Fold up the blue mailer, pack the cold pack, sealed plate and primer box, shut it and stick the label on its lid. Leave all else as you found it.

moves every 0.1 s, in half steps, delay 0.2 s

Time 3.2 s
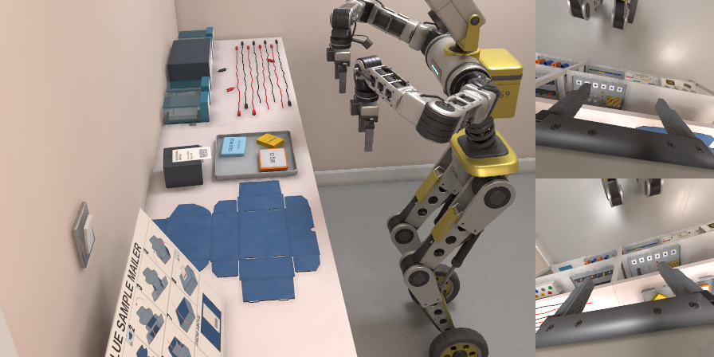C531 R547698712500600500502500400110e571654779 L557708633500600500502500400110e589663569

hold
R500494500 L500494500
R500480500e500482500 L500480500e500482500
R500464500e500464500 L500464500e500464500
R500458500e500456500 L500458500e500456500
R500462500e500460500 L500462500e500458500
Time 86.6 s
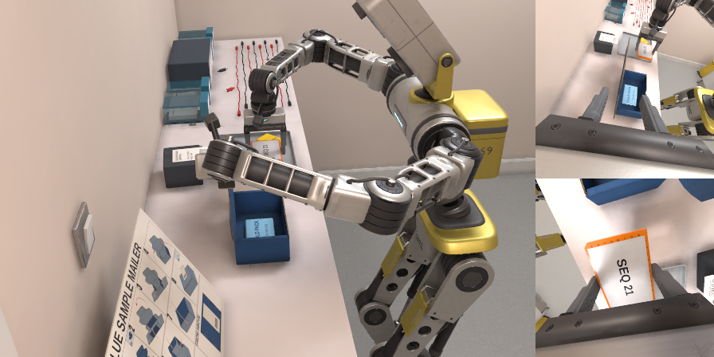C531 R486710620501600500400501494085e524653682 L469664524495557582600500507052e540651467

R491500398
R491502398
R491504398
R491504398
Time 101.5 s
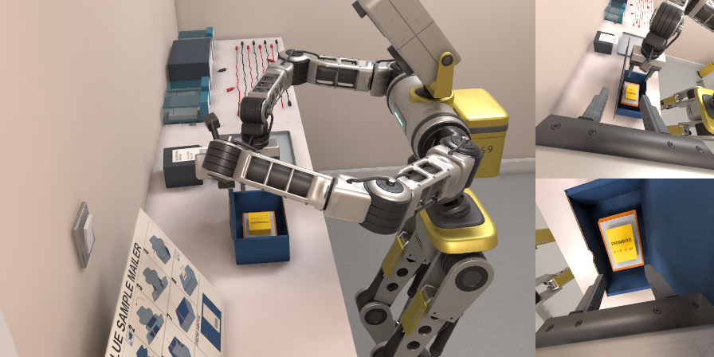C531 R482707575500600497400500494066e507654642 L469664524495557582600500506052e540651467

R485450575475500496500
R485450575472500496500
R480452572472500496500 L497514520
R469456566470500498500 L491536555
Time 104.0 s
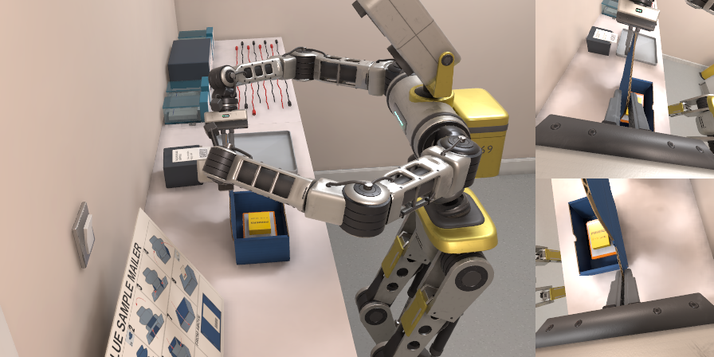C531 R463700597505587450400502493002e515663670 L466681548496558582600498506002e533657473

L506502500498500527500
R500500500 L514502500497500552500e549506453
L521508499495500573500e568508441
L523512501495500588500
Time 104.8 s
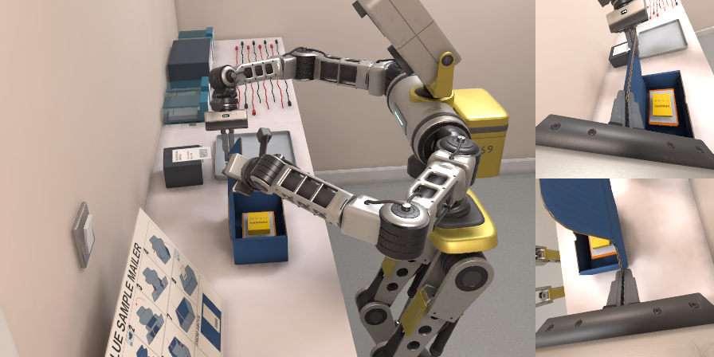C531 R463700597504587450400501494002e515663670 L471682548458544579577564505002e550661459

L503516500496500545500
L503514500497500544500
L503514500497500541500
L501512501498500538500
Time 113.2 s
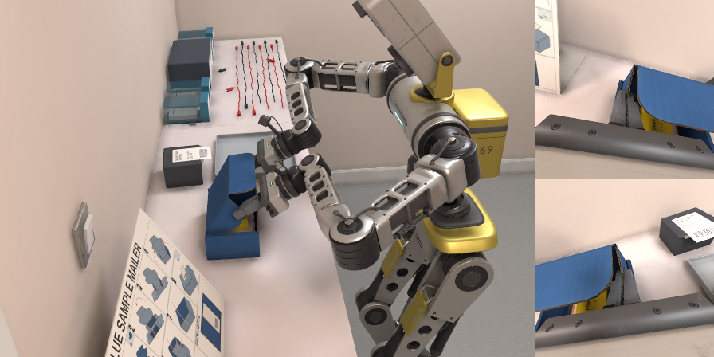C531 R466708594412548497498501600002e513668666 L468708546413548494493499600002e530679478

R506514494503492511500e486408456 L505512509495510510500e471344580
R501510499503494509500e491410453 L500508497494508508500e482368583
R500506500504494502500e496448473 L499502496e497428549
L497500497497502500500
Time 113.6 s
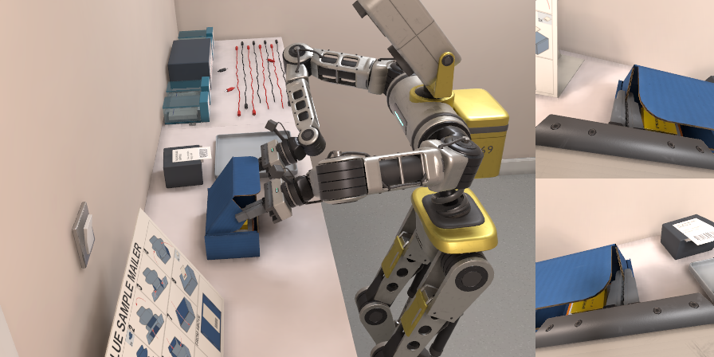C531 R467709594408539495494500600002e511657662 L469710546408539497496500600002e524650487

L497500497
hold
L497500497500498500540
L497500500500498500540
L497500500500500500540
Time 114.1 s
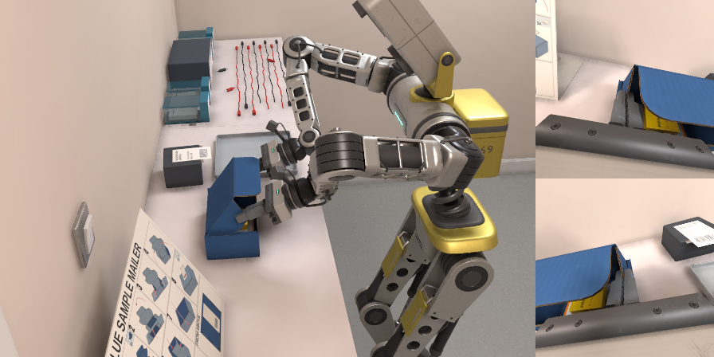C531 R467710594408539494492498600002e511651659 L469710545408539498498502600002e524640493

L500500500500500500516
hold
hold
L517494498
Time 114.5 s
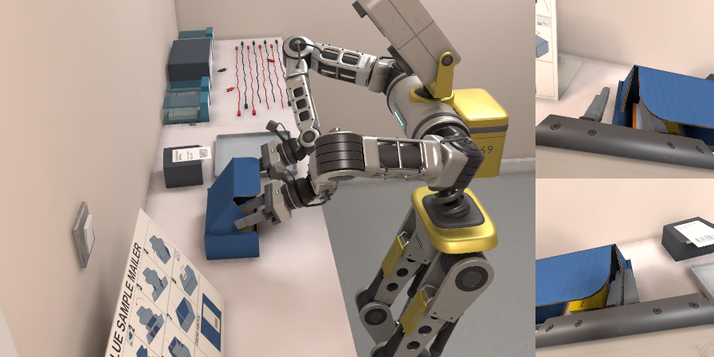C531 R467710594408539494492498600002e511650659 L469710545408539497498502600050e524641493

L554478490499500499500e515478486
L575466486493506490500e532466467
L567462489478516474500e550464442
L550466494467526460500e561468431
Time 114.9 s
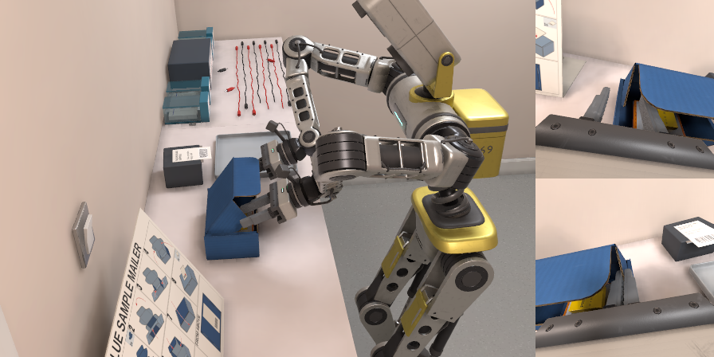C531 R467710594408539494492498600002e511650659 L477707544409540497498503600050e527637489

L537468498462534451500e565456449
L528470501459538448500e560438479
L523470503458540447500e547434505
L511472512462544448500
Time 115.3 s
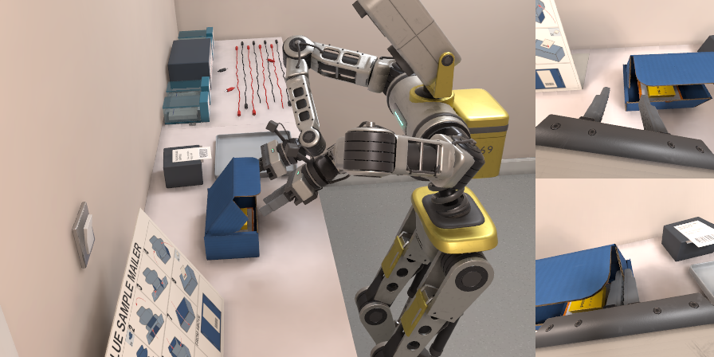C531 R467710594408539494492498600002e511651659 L487699542425566501523525594050e540627479

L491480525467552451500
L469488537474558455500
L452494545479562457500
L442496549483564459500
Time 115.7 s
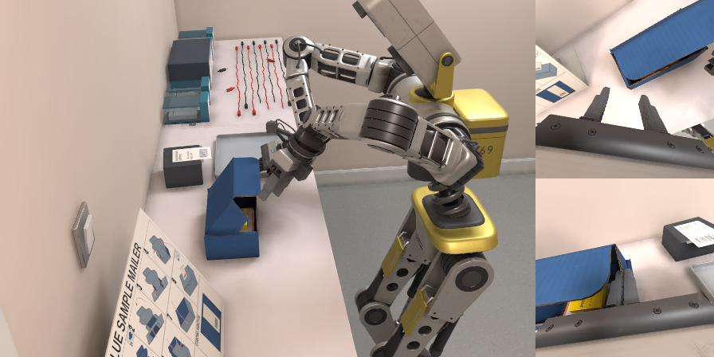C531 R467710594408539494492498600002e511651659 L488694545450587501558533575050e543620483

L438498551484564460500
L446500548487560463500
L463506543488554467500
L482512531491542476500
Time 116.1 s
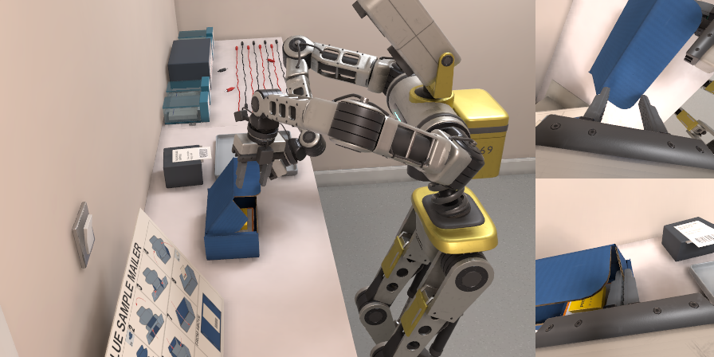C531 R467710594408539494492498600002e511651659 L475693557485599504594514530050e525630501

L504516516495522489500
L514514503
hold
hold
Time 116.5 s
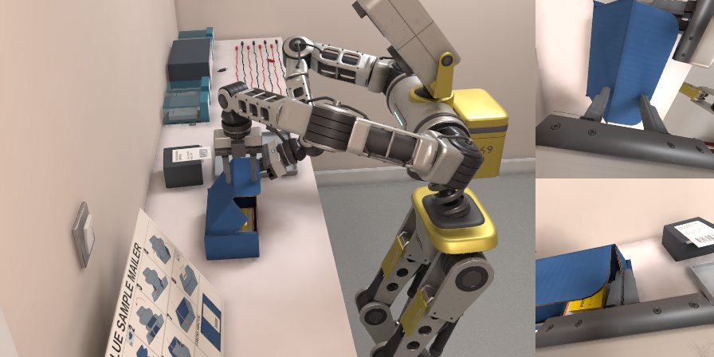C531 R467710594408539493492498600002e511651659 L473696563500600500600500505050e521634509

hold
R497502500500502497522
hold
hold
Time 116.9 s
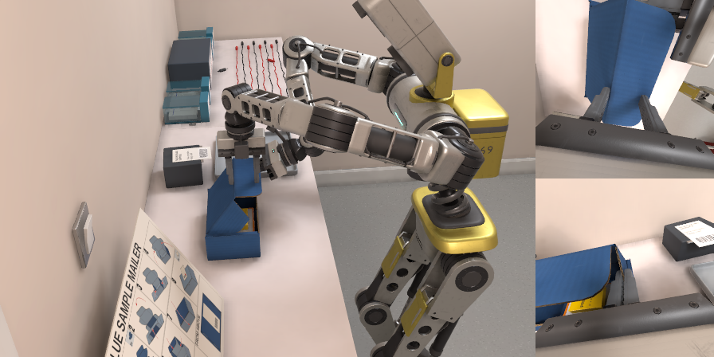C531 R467710594408539493492498600013e511651659 L474696563500600500600500505050e521634509

hold
R514492503
R552474511501498499500
R571460532502498496500e520468533
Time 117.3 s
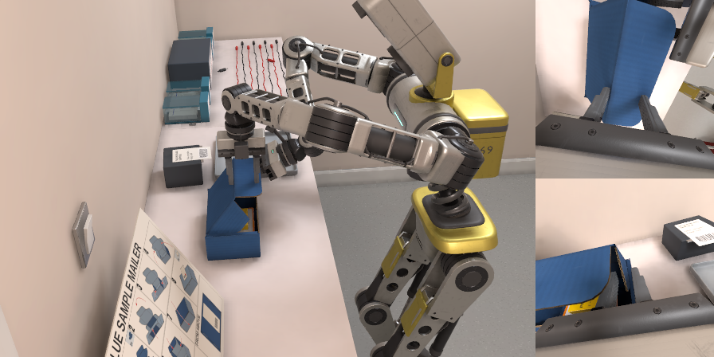C531 R468710594408540494492498600024e511650659 L474696563500600500600500505050e521634509

R548462562500500489500e543460572
R513474581499500479500e569464605
R488490572494498464500e581474605
R476504547486496453500e574480584
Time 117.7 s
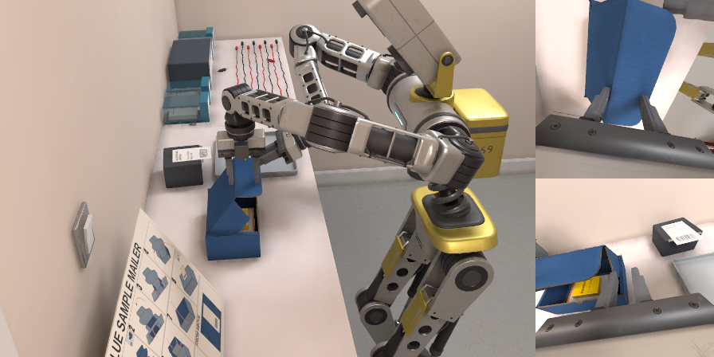C531 R478703603411545493491498600024e516645667 L474696562500600500600500506050e521634508

R470514520479494443500
R469520502475492436500e525504526
R468520492475492436500e498526510 L500502500
R466522485479492437500e472540488
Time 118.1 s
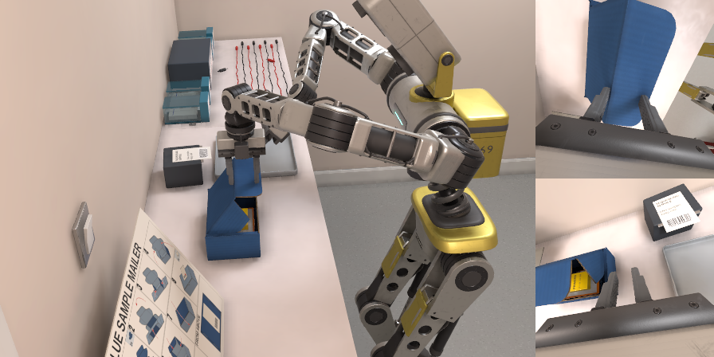C531 R473704612434573483490513599024e531640685 L474696563500600500600500506050e521634508

R463530472489490439500e442536450
R460536458500488442500e424528417
R460546452507488449500
R463556455511488456500
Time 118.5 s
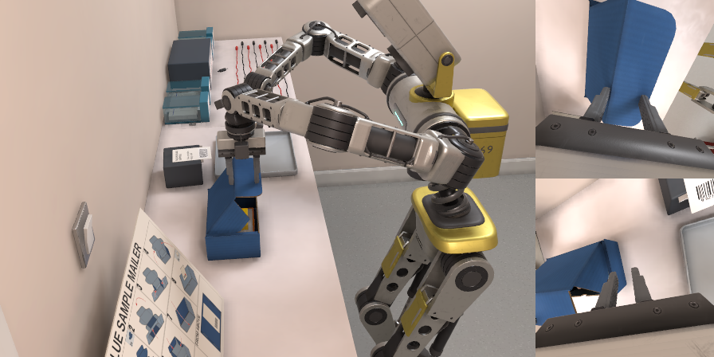C531 R464710608474592471494529596024e525647682 L474696563500600500600500506050e521634508

R475542471509492475500
R490516490505498490500
R499500501
hold
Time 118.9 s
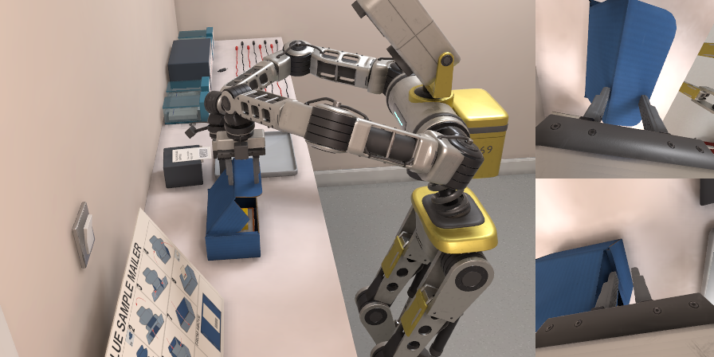C531 R458719600502597476494524597024e511654660 L474696562500600500600500506050e521634508

hold
R497504500500500503500
R497508497500498503500
R497518497500498500500
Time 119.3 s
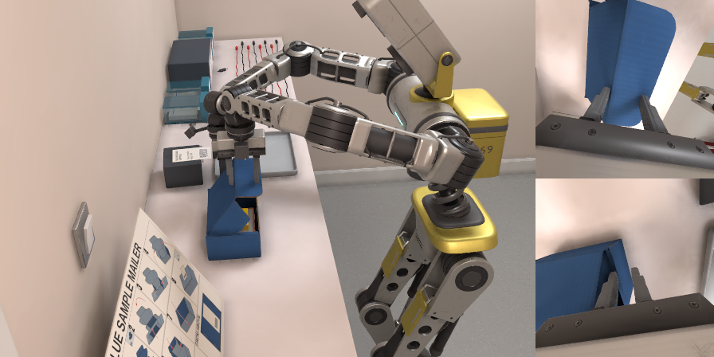C531 R458719600502597476495524597024e511654660 L474696563500600500600500506050e521634509

R499524499 L503502500
R500518500 L516514499500498503500
L528526498500498506500
L528530498498498510500
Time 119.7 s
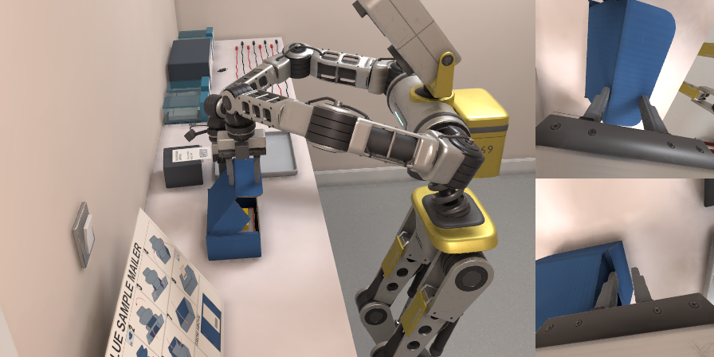C531 R458721599501597475494525597024e511655659 L474696563499600500600501506050e521634508

L520528501498500513500
L497530500500500517500
L476532498499500520500
L468534498499500520500
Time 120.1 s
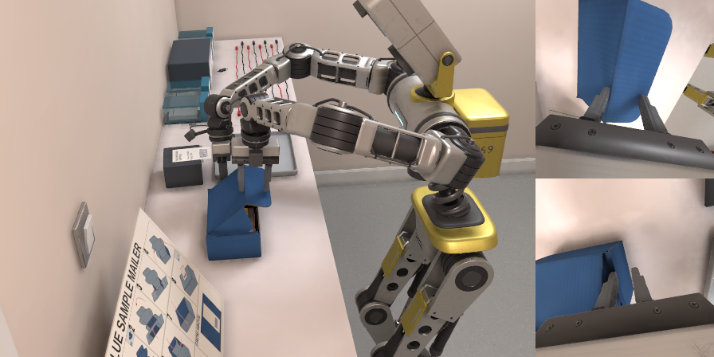C531 R458721599501597475494525597024e511656659 L480702563490600499599510507050e523632504

L468532498498500518500
L468530498498500518500
L470530498498500518500e498498510
L482528498498500521500
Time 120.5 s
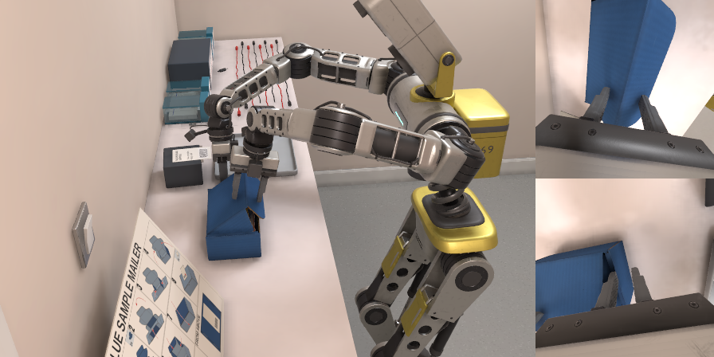C531 R458721599501597475494525596024e511656659 L473709562474597498596526506050e522634504

L493524498498500524500
L501524499498500527500
L504522499498500524500
L501514499498500516500
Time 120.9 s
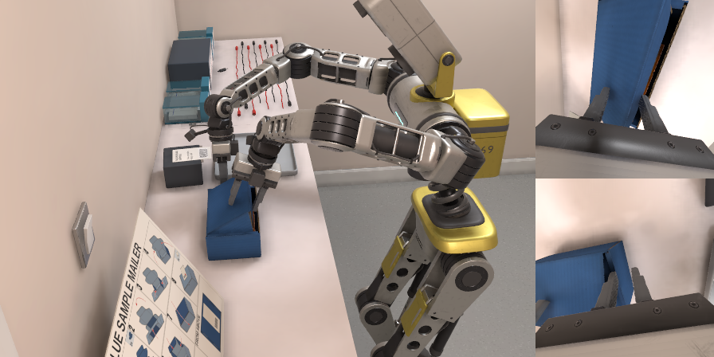C531 R458721599501597475494525597024e511656659 L472714562458591497590542506051e523631506

hold
hold
hold
L501502499500498483500
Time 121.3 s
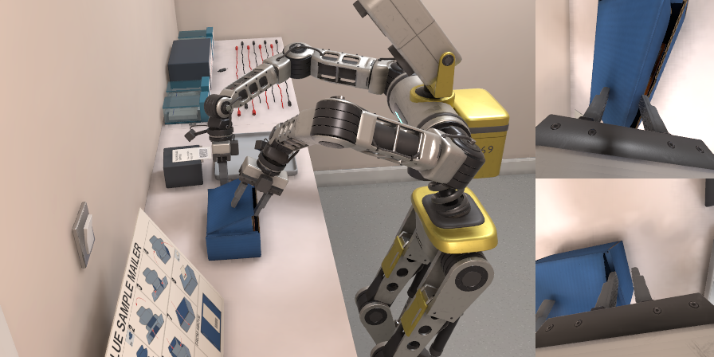C531 R458721599501597475494525596024e511656659 L473716562451587497587549506051e523631507

L504504499501498469500
L507506499502498462500
R500512503 L507508499504498460500
R500494508 L506510500504498460500
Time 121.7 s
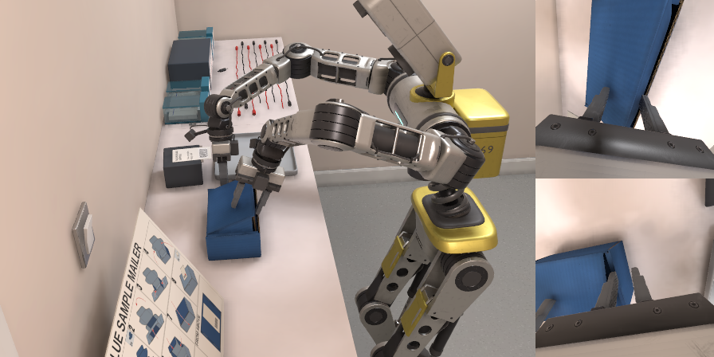C531 R458721599501597475494525596024e511656659 L473715562464593497593536507051e522632506

R502472520501494501500 L506510500502500462500
R515458536497470517500 L504510502502500465500
R531460550492444529500 L504512502504500466500
R540464556489430535500 L503516500502500470500
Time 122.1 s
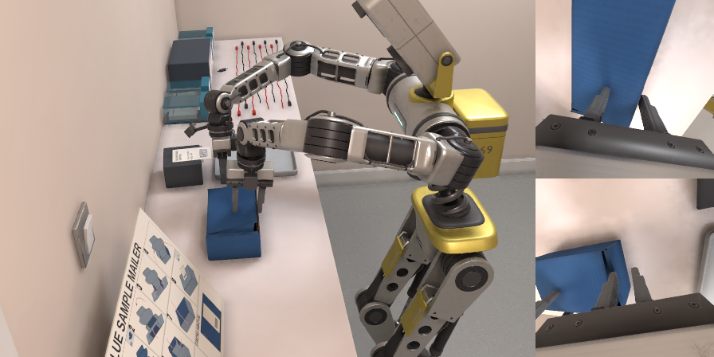C531 R458717602501597475489525596024e511654661 L475717562491600499599509508050e520639506

R542466556488428536500 L503518500502500479500
R542466556488428536500 L501518501502500487500
R539466559486432535500 L501518501
R533466570474444528500 L501514501
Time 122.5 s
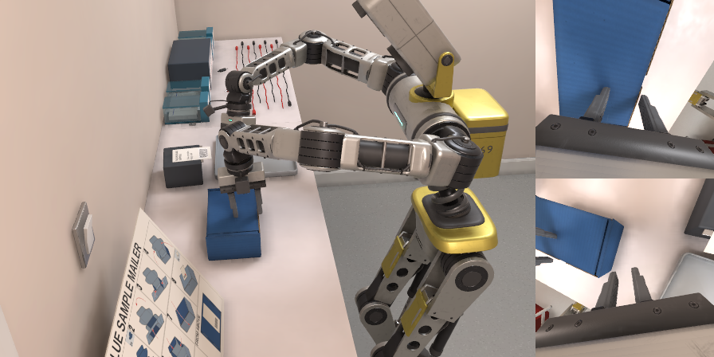C531 R468708616489592463432520570024e527654685 L475720562510600501599490508050e516646510

R520470583460462516500
R498482582449494493500
R475490573444524473500e531522518
R462496561447542462500
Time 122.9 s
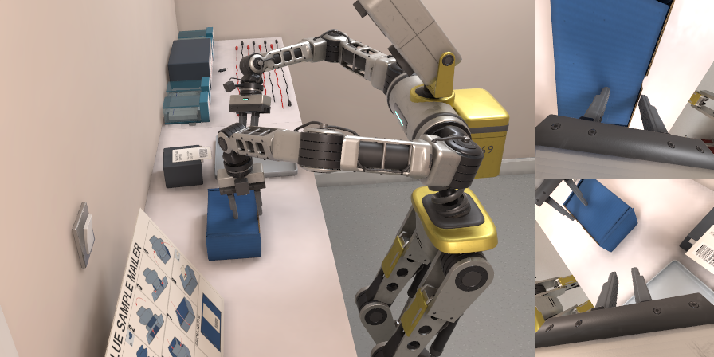C531 R473702632491577437414526544024e542661698 L475720562509600501599491508050e516647510

R458500554452548455500
R456502550453550453500
R455502551455550455500
R453502553455550455500
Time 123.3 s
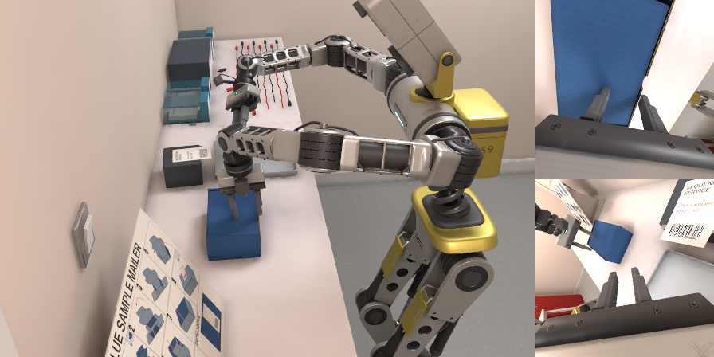C531 R466701643487555417441563551024e544664699 L475720562509600501599491508050e516647510

R452504554455548455500
R450510552453550456500
R451522547456548459500
R457554521468534469500
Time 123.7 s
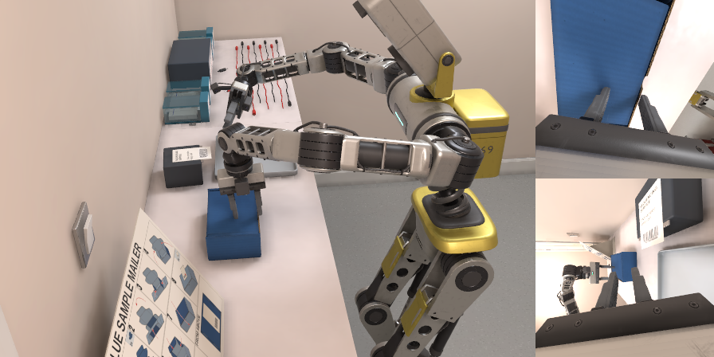C531 R456702655469532410485592537024e543669698 L475720562509600501599491508050e516647510

R468580495483518483500
R482560487
hold
hold
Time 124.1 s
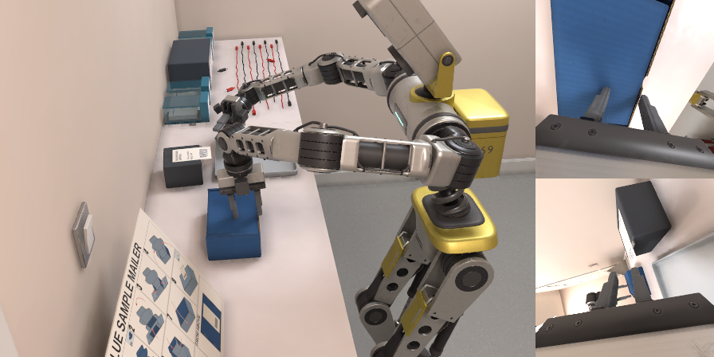C531 R448714658455521413510598518024e540676695 L475720562509600501599491508049e516647510

R500502500500500500500
hold
R497502497500500500503 L501510501
R490508487 L501500501
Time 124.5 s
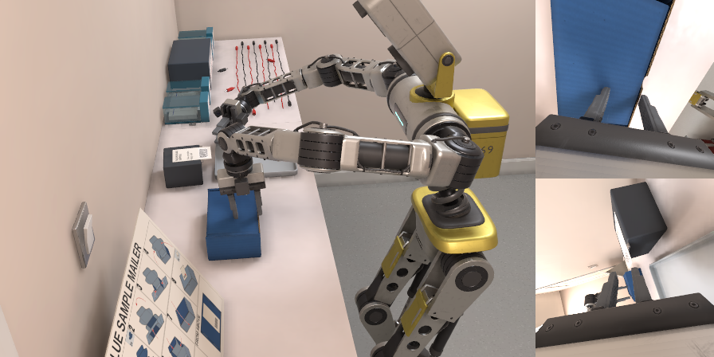C531 R448714658455521413510598518024e539678695 L475720562509600501599491508050e516647510

R484516471500502500500 L501488501
R480520461 L501470501
R480518458 L500458500
R483514464 L500472500e504482502
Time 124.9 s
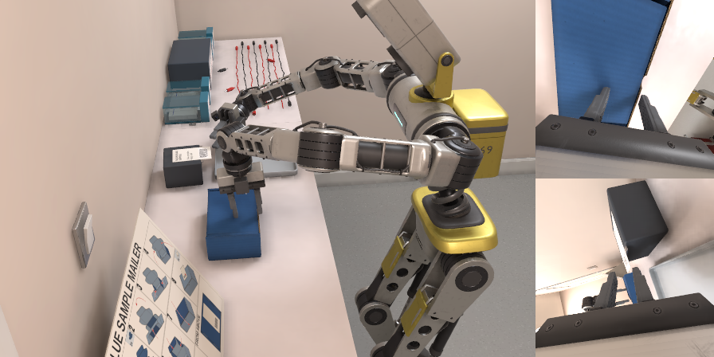C531 R445717654454521413510598518027e538679694 L475718562511599501599489508050e516646510

R484510471 L500492500e503488503
R491504484
hold
hold
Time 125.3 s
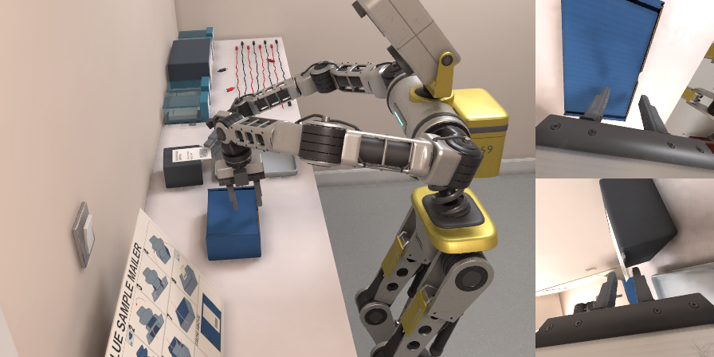C531 R442719647454521413510598518027e534681690 L475713562511599501599489508050e517643510

R500500500500500500473 L500500500500502500460
L500500500500502500460
L500500500500500500460
L500500500500498500485
R500502500 L499500496499502501500
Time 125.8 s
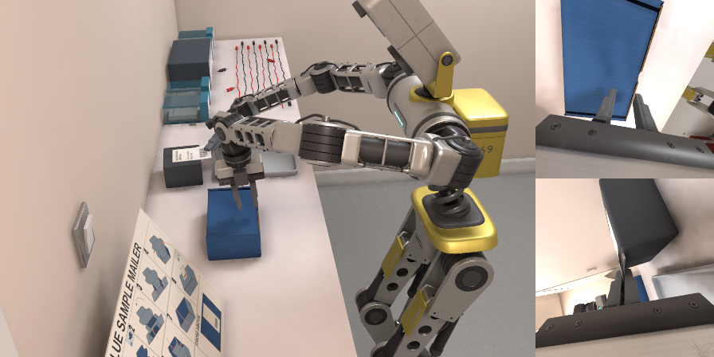C531 R442719647454520413510598518000e534681690 L475713562511599501599489507015e517643510

R500494500 L488492478500514506500
R501480499 L477482458501526510500
R503444494e511462520 L474476450501532513500
R509420486 L476478451500534511500
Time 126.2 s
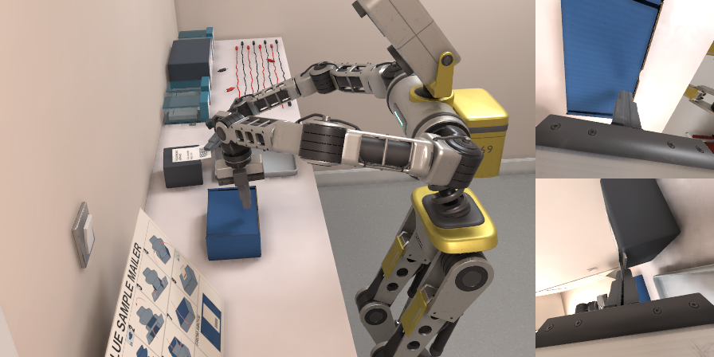C531 R442718647454519413510598517001e534680690 L473712559508600500600492501000e518642507

R522434457 L481482454501534507500
R536468425 L487486457501534504500
R543488409500502500500 L491490459500536503500
R545496408 L495492460500536500500
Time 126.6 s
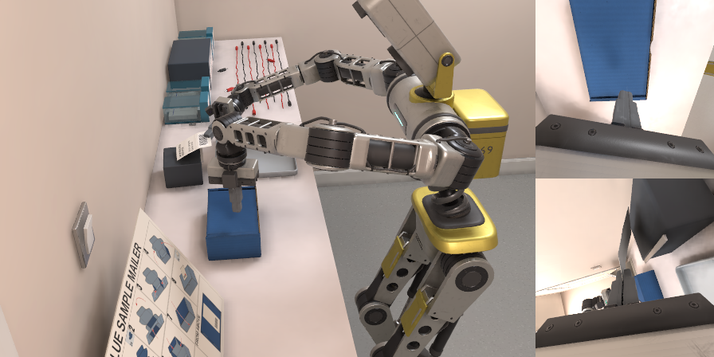C531 R445705640454521414510598518000e540672696 L469708549501600500597499476000e521641500

R546500406500502500500 L497494462500536500500
R546500406 L497494462500534500500
R546500406500502500500 L498492460500534500500
R546500406 L498492463500532500500
